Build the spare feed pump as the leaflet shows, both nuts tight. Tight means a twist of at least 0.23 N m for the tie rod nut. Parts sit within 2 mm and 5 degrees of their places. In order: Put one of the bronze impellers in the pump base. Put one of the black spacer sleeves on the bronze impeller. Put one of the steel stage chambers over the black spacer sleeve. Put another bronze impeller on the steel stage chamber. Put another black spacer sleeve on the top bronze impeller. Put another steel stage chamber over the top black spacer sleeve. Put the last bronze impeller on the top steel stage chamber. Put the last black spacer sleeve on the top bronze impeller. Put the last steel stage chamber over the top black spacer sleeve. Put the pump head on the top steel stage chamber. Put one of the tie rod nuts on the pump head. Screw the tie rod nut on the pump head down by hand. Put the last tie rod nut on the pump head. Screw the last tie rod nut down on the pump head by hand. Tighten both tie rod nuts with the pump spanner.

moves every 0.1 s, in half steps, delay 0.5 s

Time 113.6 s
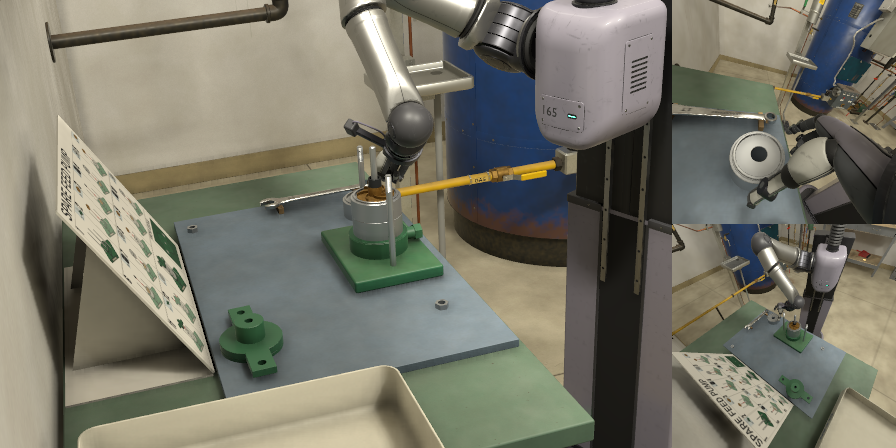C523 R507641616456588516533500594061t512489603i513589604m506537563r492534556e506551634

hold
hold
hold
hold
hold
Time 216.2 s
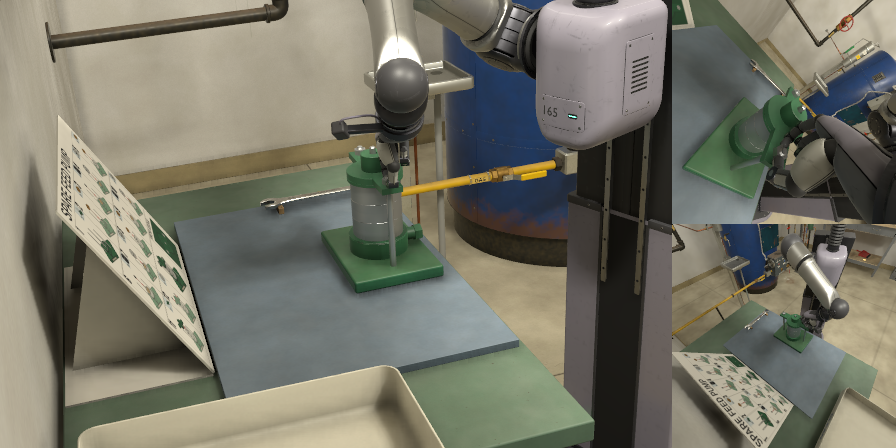C523 R511616555499600501502499600005t514526591i516551592m506538552r491536547e519547599

Rt504516491
R500496500t502508496i501492496
R500492500t500499500i500500501
R500478500498500501500t500498500i500502500
R500460500t500497500i500503500
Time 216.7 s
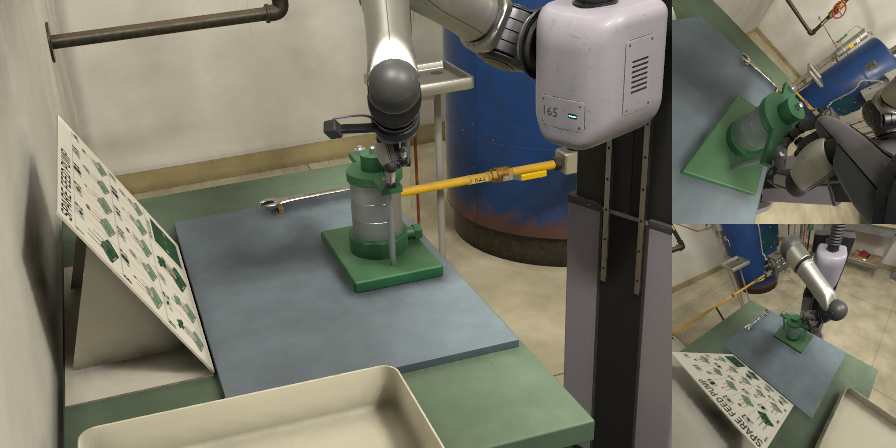C523 R511616555500600501505499600005t514526591i516551592m506538552r491536547e519547599

R500442500t500496501i500504499
R503430501t499495501i499507500m500499503r500499503
R503428501t499497500i498506500m500499506r500499504
R503434501m500499507r500499504
R503454501m500500505r500499504
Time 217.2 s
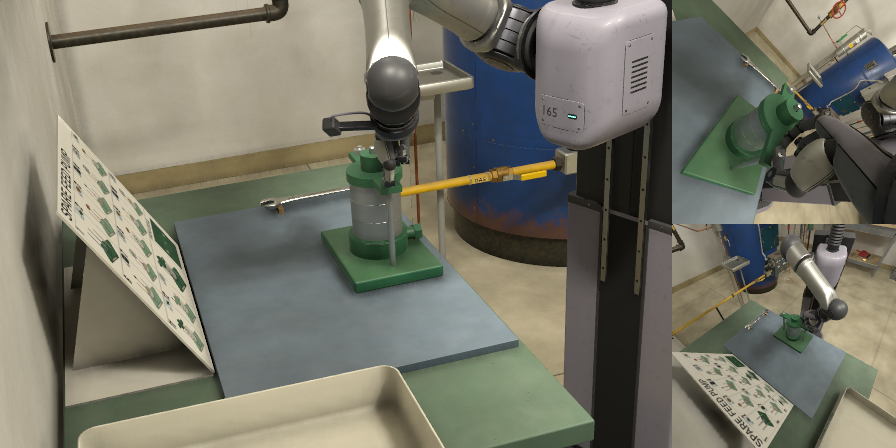C523 R510613555500600501505499600008t514524591i516552592m506538552r491536547e519546600

Rm500500504r500499504
Rm500500503r500499504
hold
hold
hold
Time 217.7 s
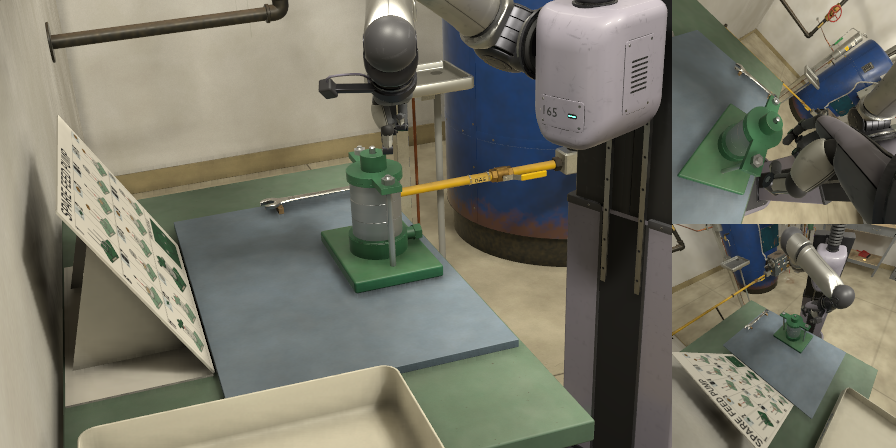C523 R510600555500600500505500600015t514520591i514559592m506536559r492535551e522542602

B496507496
B489520490
B483534483
B478544478
B475549475
B474549475
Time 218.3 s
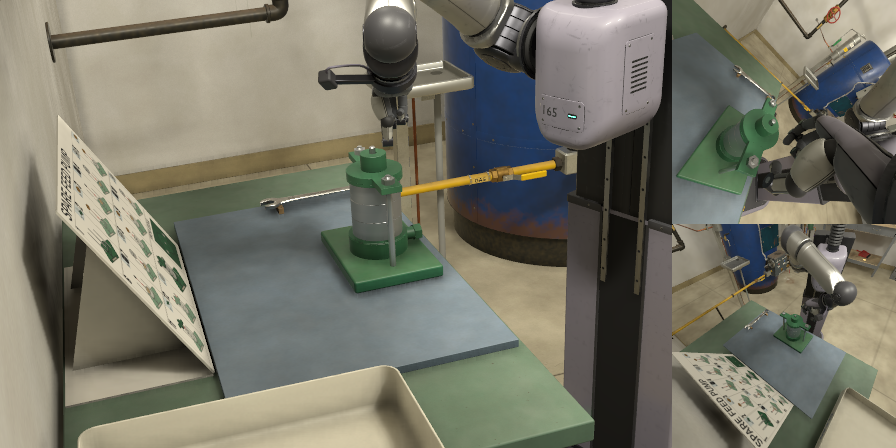C523 R510599555500600501505499600016t513520591i514560592m506536562r492534555e523542602

B476545477
B481537480
B487526486
B494512494
hold
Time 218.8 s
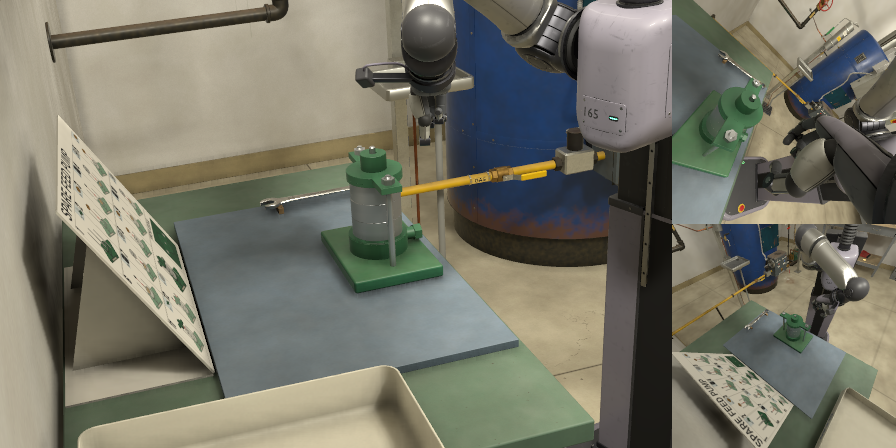C523 R530599551500600501513499599016t513520591i514560592m506536562r492534555e545542598

hold
hold
hold
hold
R497488509500496500500
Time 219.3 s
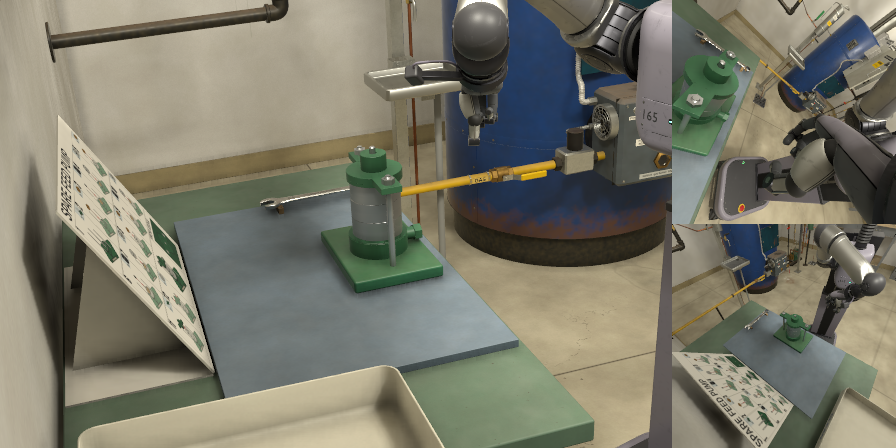C523 R541599549499600501517499598016t513520591i514560592m506536562r492534555e557542595

R484482526500490500500e506480520
R465488551499484503500e506472540
R449504574499480503500e506468554
R435518593499476503500e500472568
R428526603499474503500e494480577
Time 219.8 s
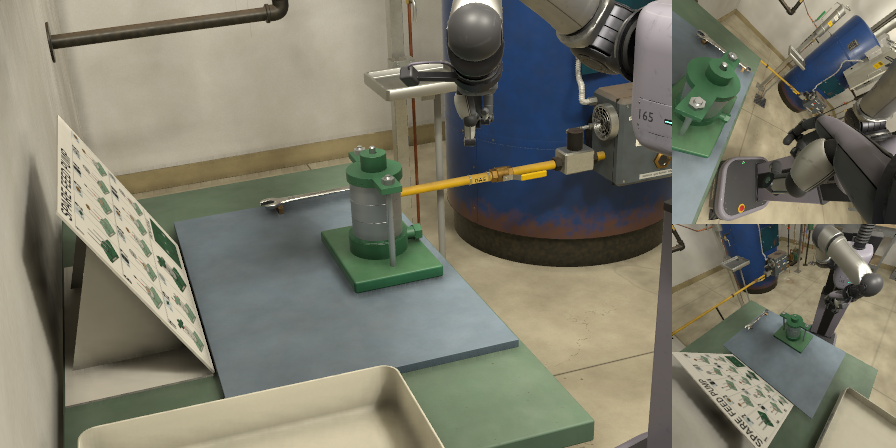C523 R539599549500600501517499599016t513520591i514560592m506536562r492534555e556541595

R427528609499474503500
R427530609499474503500
R427530609499474503500
R425530607499472503500
R425530607501472504500
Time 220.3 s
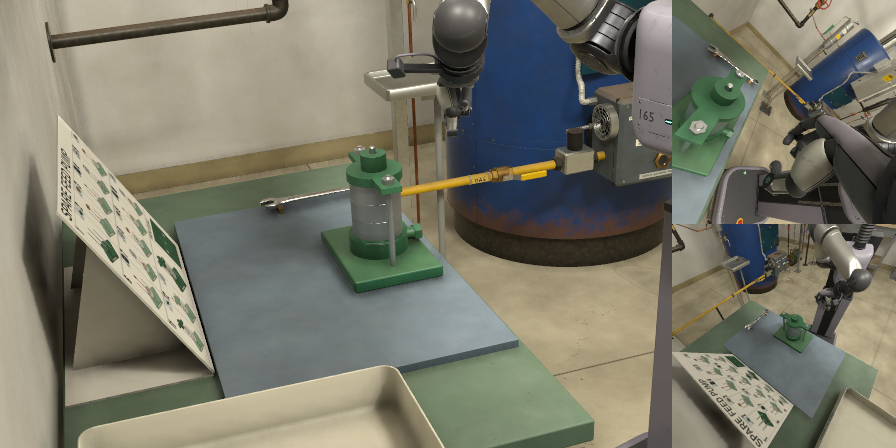C523 R528600564498600500503500600016t513520591i514560592m506536562r492534555e557536606

R425530607501472504500
R427532606501472504500
R427538606499474503500
R429544602499476503500
R429550602499478503500
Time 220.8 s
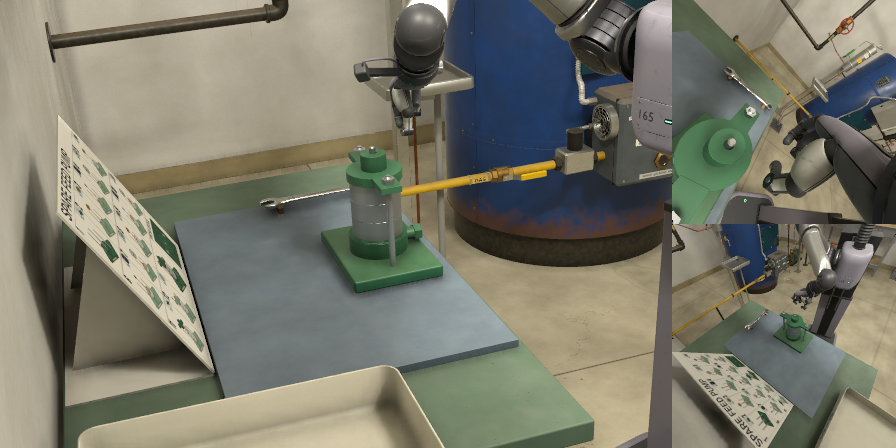C523 R514605584497600499486501599016t513520591i514560592m506536562r492534555e554537624

R431556598501482504500
R433562597
R435570593501492502500
R439574591501494502500
R441574584501494502500
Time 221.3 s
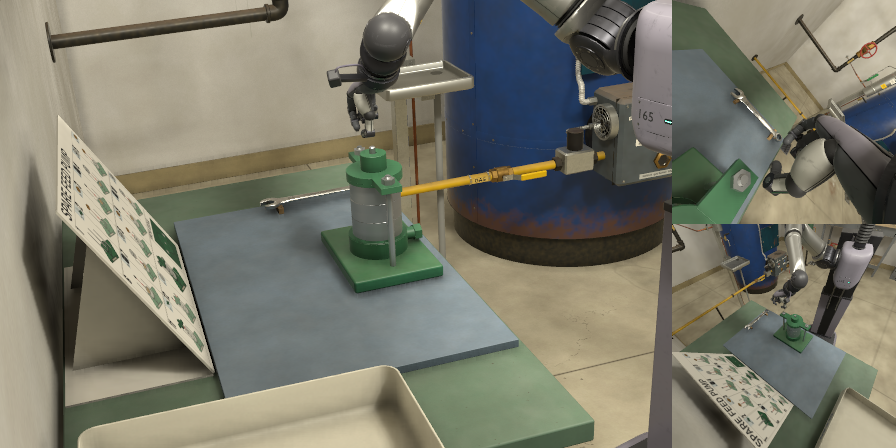C523 R497614607496600497467501594016t513520591i514560592m506536562r492534555e552543640

R448570577501494502500
R456560564
R465548551501496502500
R478530535
R488516518
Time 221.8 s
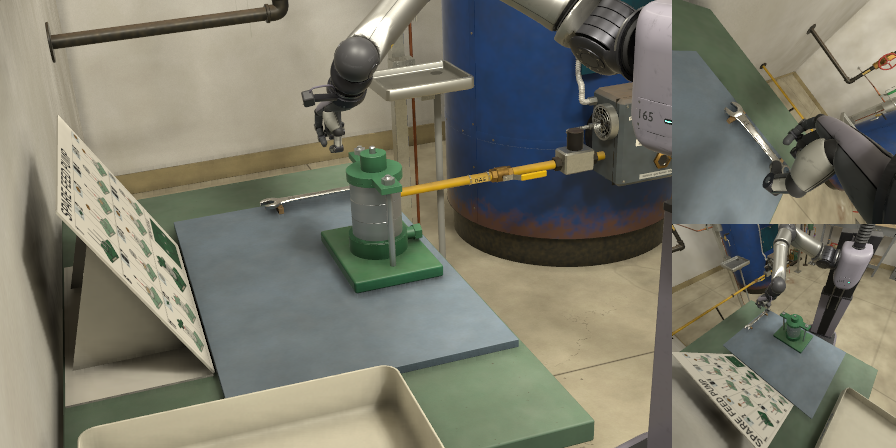C523 R485627624495600497461501592016t513520591i514560592m506536562r492534555e549552648

hold
hold
hold
hold
Rt501498503i499503505m500500504r500499501
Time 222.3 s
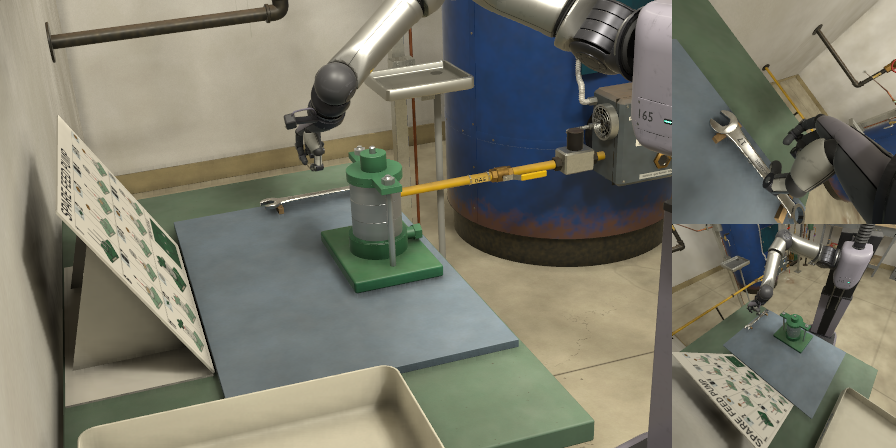C523 R477638635495600498459500591016t513520591i514560592m506536562r492534555e547558649

Rt501490510i500512511m499504519r500498512
Rt500479513i501523512m498524537r499507532
Rt499474509i503522507m498544537r498538545
Ri504516501m499544523r498552535
Rr499544514
Rt499496499m500516500r500526500
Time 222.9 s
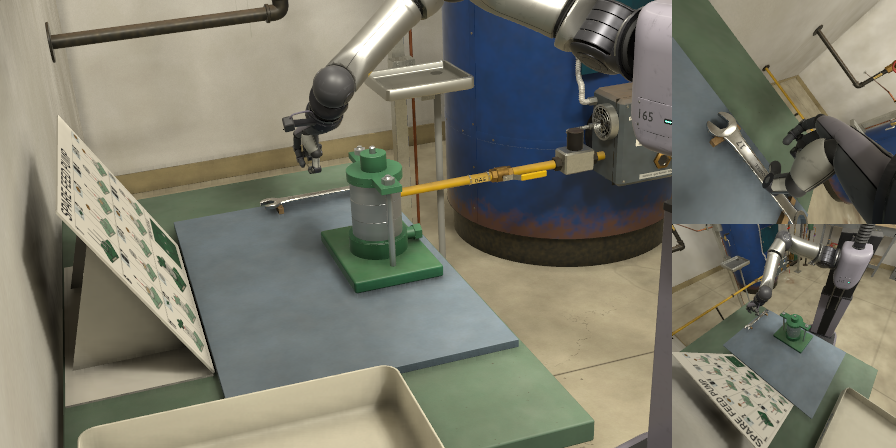C523 R476638636494600498459500591021t514517595i514564598m506536568r492533558e547558649

Rr500512498
Ri500501500
R502500499t500503501i500494501m500495500r500497499
R503514498t500511501i500484501m500488500r500489500
R505530494500502500500t500511501i500485501m500488500r500489500
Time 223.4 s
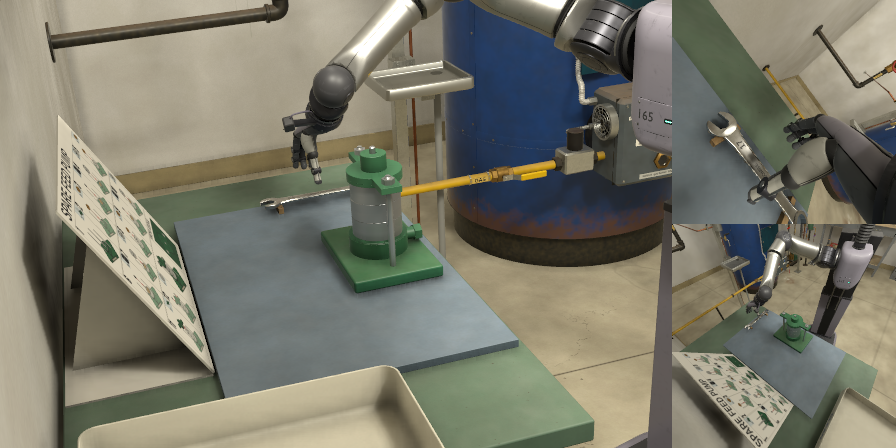C523 R476638636494600498459500591081t513491604i518588604m503584606r490584603e547558649

R505542489t500512500i500488500m500488500r500488500
R506546488t500510500i500488500m500488500r500489500
R505542489498502501500t500511500i500488500m500488500r500489500
R504532492t500511500i500490500m500488500r500488500
R504520495t500510500i500495500m500495500r500490500
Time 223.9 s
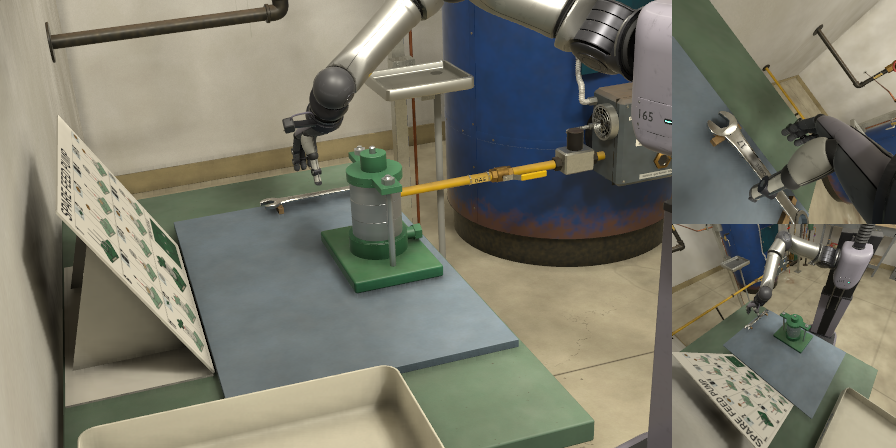C523 R477641635494600498459500591063t513500605i518574605m503577605r490579602e546559648

Rt500508500i500497500m500495500r500495500
Rt500507499i500494499m500497499r500497500
Rt500502500i500499500m500497500
Rt501510498i500495499m500497499
Rt500499500i500502500m500500501
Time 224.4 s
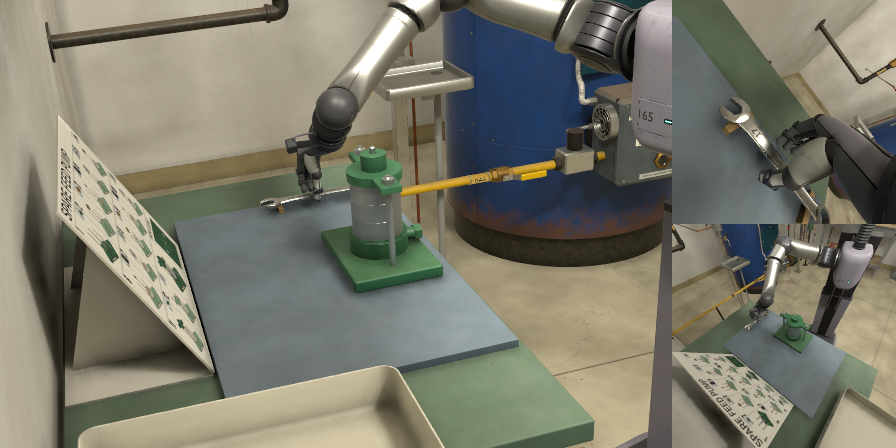C523 R477648634494600497460500592033t513516605i518560605m503562605r490562602e544562646

Rt500499500
hold
hold
Rt500504500i500496500m500494499r500494500
Ri500496500
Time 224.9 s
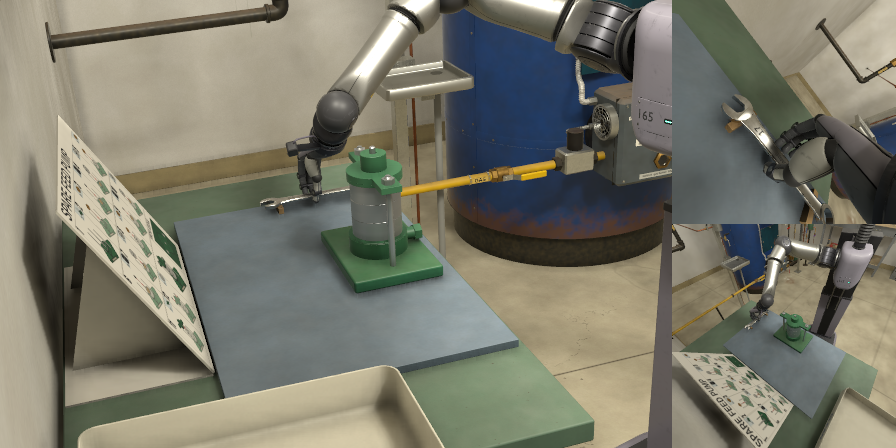C523 R477649634494600497460500592023t513523604i518557605m503559605r490560602e544562645

Rt500504500m500494499r500494500
Rt500504500i500496500m500495500r500494500
Rm500496500r500494500
Rt500499500i500500501m500496500r500494500
Rt500503499i500499500m500500499r500498500
Rt500508498i500497499m500500499
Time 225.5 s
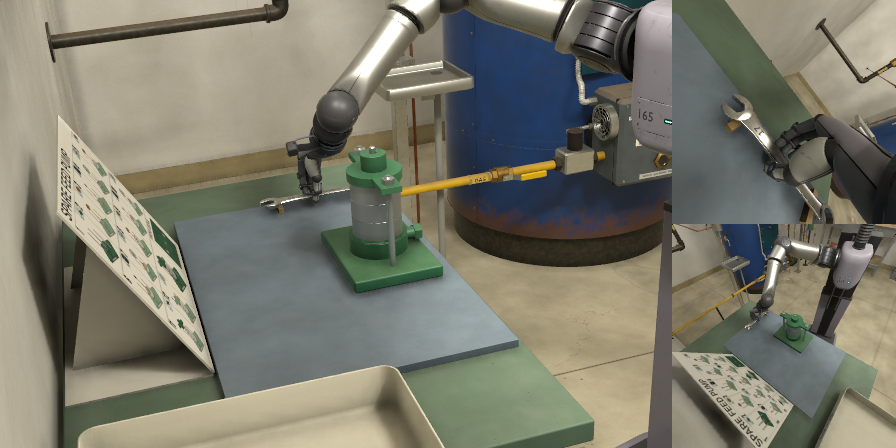C523 R477649634494600497460500592019t513524604i518555605m503554605r490555603e544562645

Rt501513496i500494498m500499499
Rr500499499
Rm500497499r500497499
Rt500510497i500494498
R503490498500498500500
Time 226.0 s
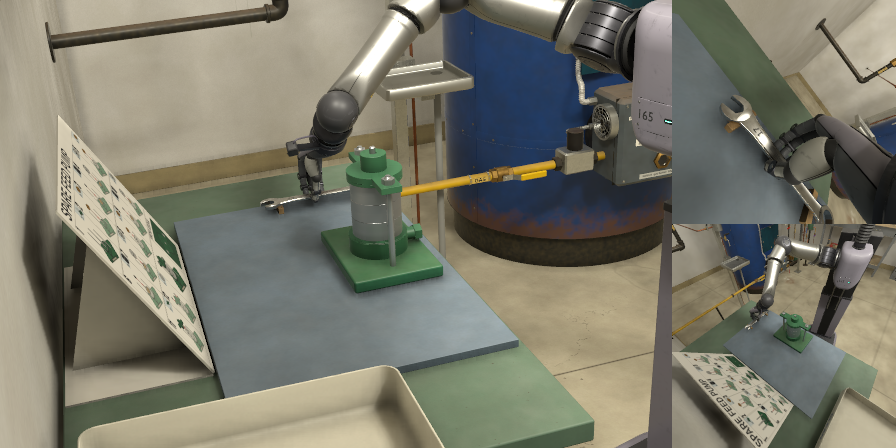C523 R477648634494600497460500592016t513525604i518554605m503552605r489549603e544562645

R507474495500492500500
R521454488500482500500
R545434477500472500500
R566420465500464500500
R579412456501458502500
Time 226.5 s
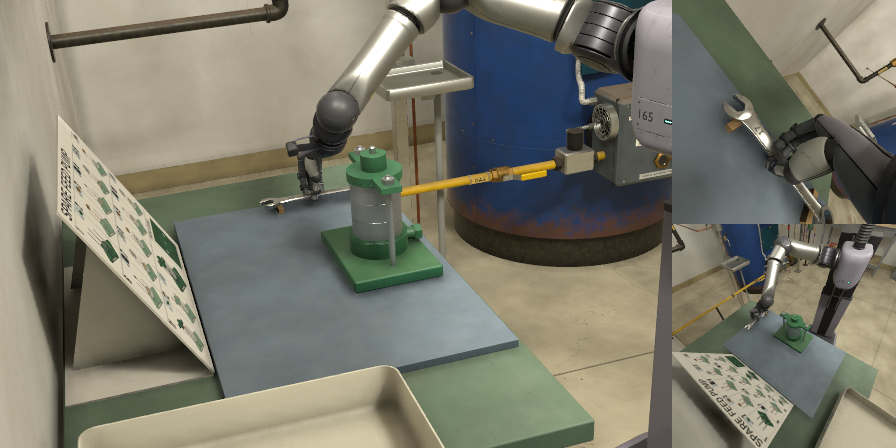C523 R477649634494600497460500592014t513526604i518554605m503551605r489549603e544562645

R588408452501456502500
R590408450500454500500
R584414452500458500500
R574426456500462500500e547532572
R563436461500468500500e524608585
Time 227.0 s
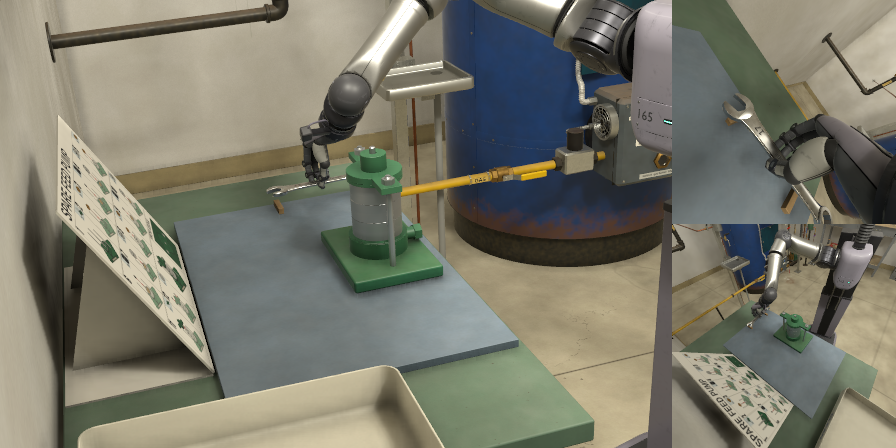C523 R484638630495600496446500584014t513526604i518554605m503551605r489549603e552555654

R557440466500470500500e511642580
R556438471500472500500e507628556
R556440471500472500500e505594533
R548458474500474500500
R534480482500480500500
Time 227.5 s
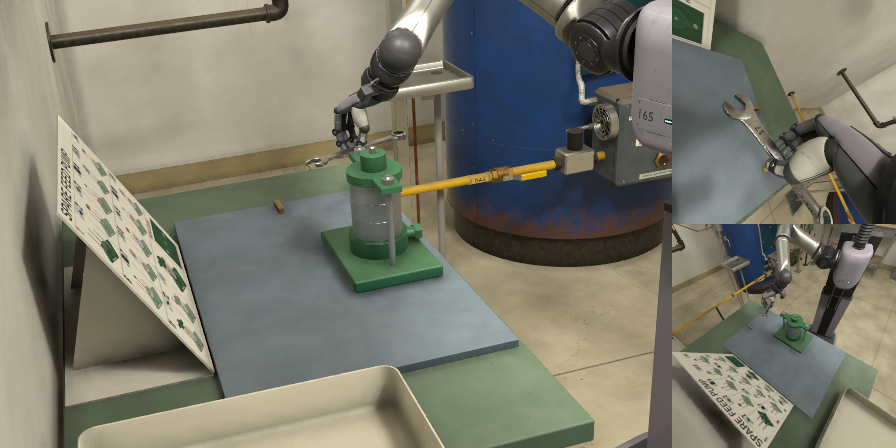C523 R502620620495600495422500563014t513526604i518554605m503551605r489549603e563556668

R518494490500486500500
hold
hold
hold
hold
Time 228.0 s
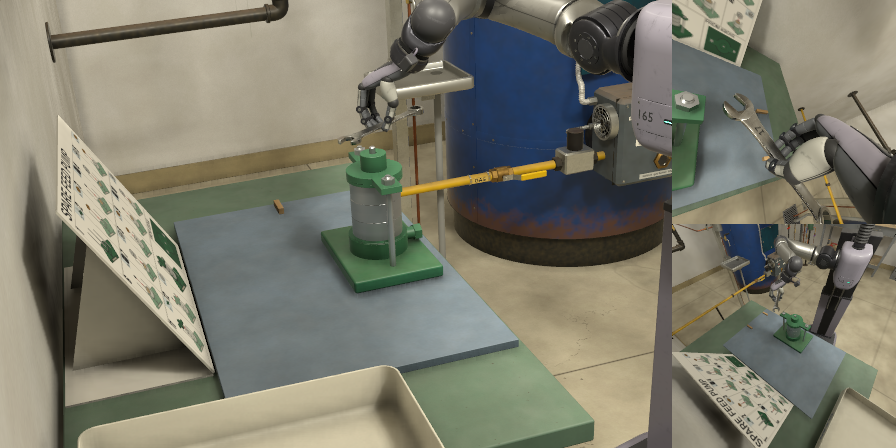C523 R511611615496600493412500548014t513526604i518554605m503551605r489549603e564575676

hold
hold
Rt499510497i499494498r501497498
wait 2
R506504488502500499500e494492495
R510510476503498498500e487474485
R510510472r500499499e486470483
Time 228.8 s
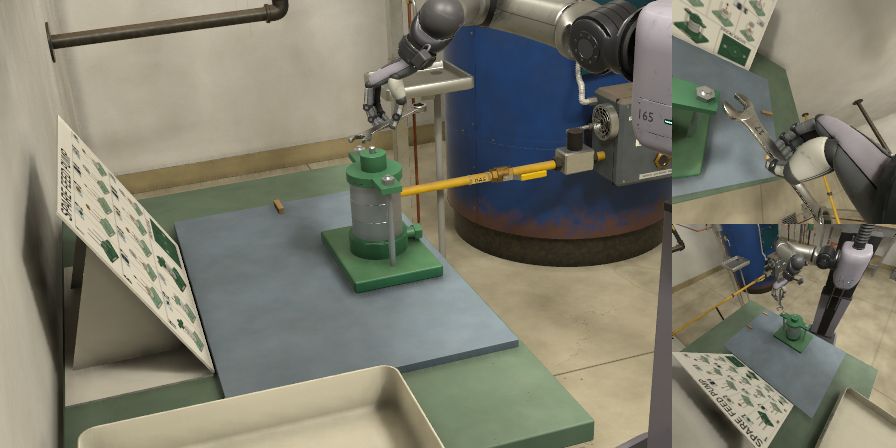C523 R512611614497600493410500545014t513526604i518553605m503551605r489548603e564577677

R508504473e487474485
R504500481e490484490
R500498490e495496496
R497498495500498500500e496506498
R492498498500494500500
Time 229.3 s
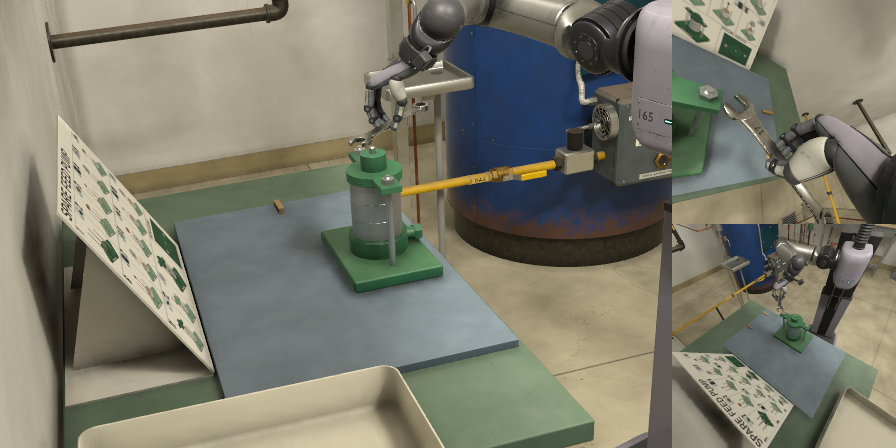C523 R513612613497600494410500544014t513526604i517553605m503551605r490548602e563574675

R485498503500484500500
R477498506500474500500
R472498509500466500500
R470498509500460500500
R471498508500462500500
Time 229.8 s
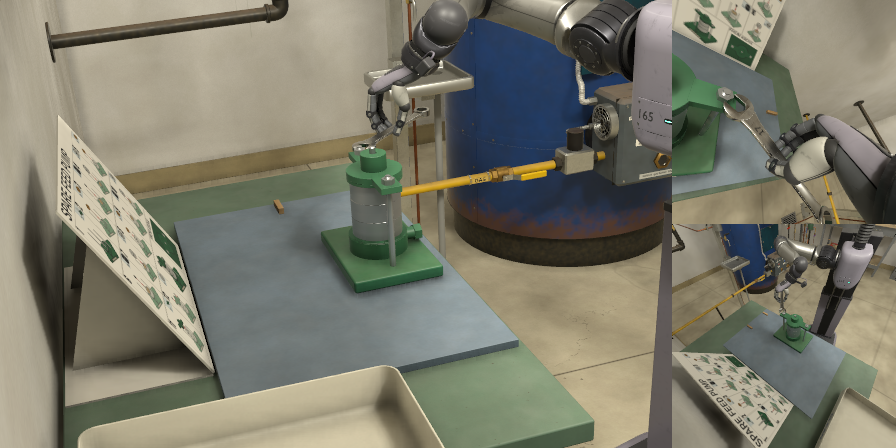C523 R513613610498600495410500543014t513526604i517553605m503551605r490549602e561572674

R475498503501466502500
R483498500501476502500
R489498498501484502500
hold
hold
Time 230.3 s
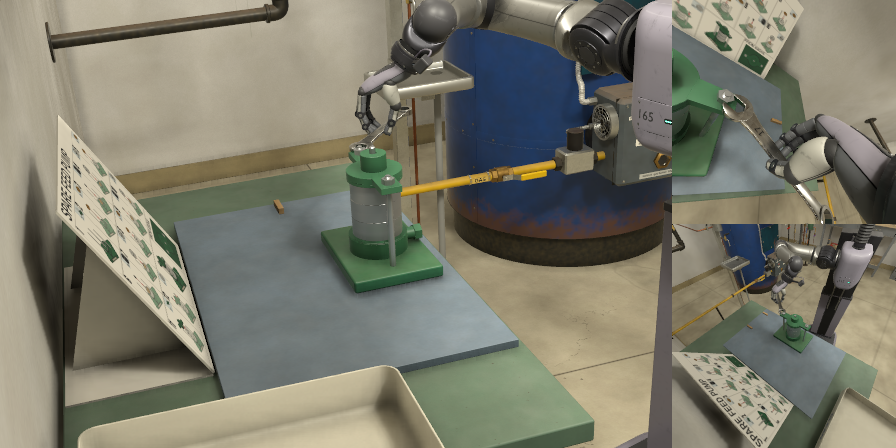C523 R508613612499600494403501525014t512526604i517553605m503551605r490549602e564580677

hold
Ri500495499m501496499r500499500
hold
hold
R502496496
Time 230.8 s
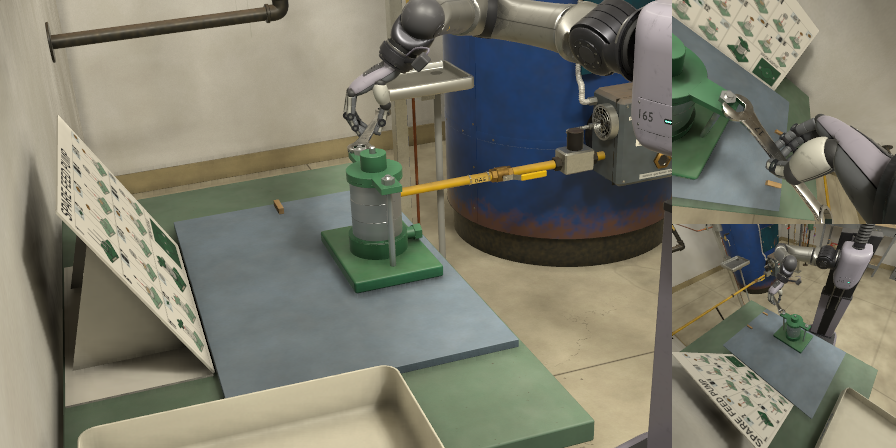C523 R505613612499600495401500511014t512526604i517553605m503551605r490549602e565582677

R502496492
R504498488
R503498483
R503498483
R503498483
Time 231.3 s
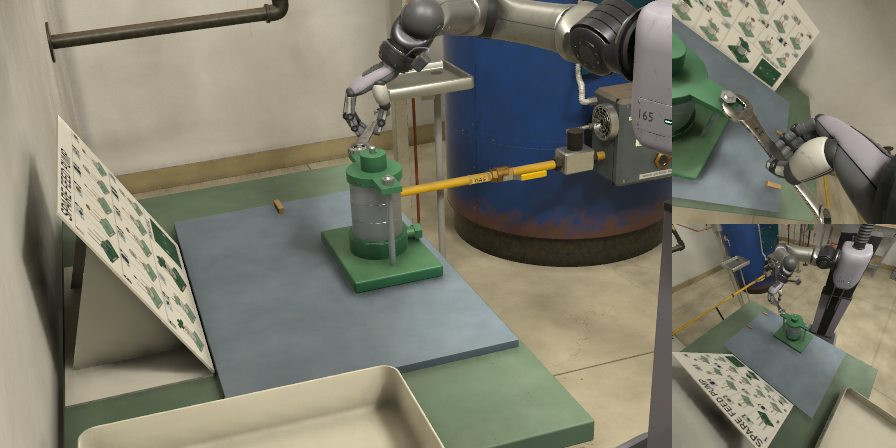C523 R505613612499600495401500510014t512526604i517554605m504551605r489550602e565582677

hold
hold
hold
hold
hold
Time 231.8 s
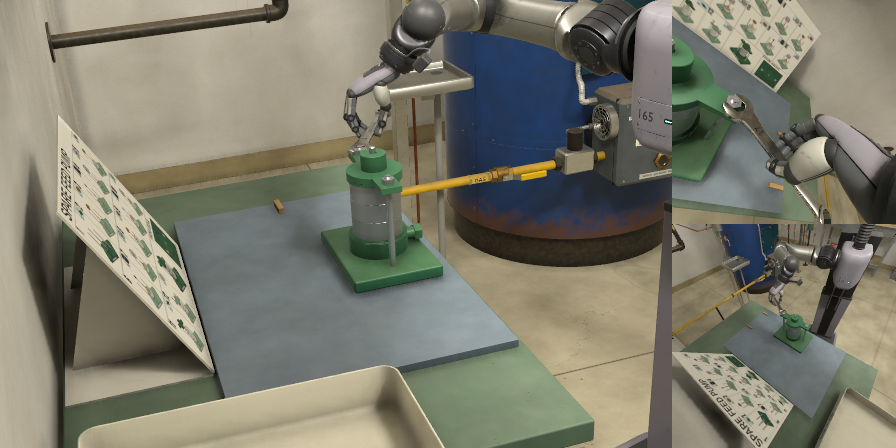C523 R505613609499600495401500510014t513526604i517554605m504551605r489549602e563579676

R503498498500502500500
R506498498500506500500
R508498497500508500500
R509498499500510500500
R509498496500510500500
R509496496500510500500
R509496496500510500500e495498496
